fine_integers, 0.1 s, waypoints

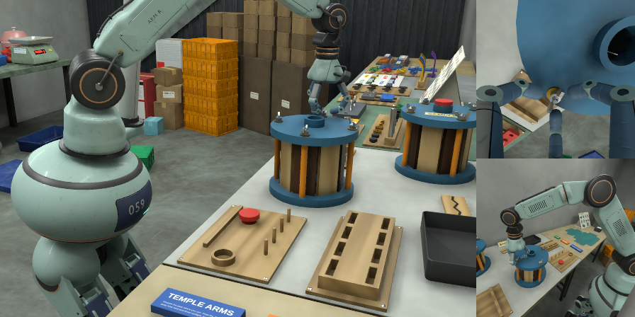R 420 376 190, -1 0 -100, -96 -28 1, 36, tips 0 -26 133, 22 13 132, -22 13 133. Base. Camera 698 -905 516, -36 87 -33, 92 38 0
41973,37608,19023,25037,-18862,-58,3571,0,-2578,13285,2231,1267,13240,-2249,1331,13255,0,0,0

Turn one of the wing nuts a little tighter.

41968,37625,18701,24928,-18961,60,3525,0,-2635,13211,2165,1216,13252,-2246,1352,13326,5,-21,7
